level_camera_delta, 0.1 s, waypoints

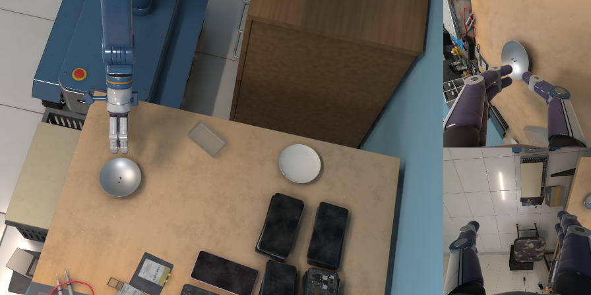R -584 1171 710, 0 100 0, 98 0 -21, 126, tips 0 -75 146, 12 74 147, -12 74 147. L -150 1467 619, 0 72 -69, 0 69 72, 16, tips 0 17 146, 12 -16 147, -12 -16 147. Camera 1535, 6 92 39, 100 -6 0

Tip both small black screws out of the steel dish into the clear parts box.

R500500500500500500500 L500499500500499501499t500500500i500500500m500500500
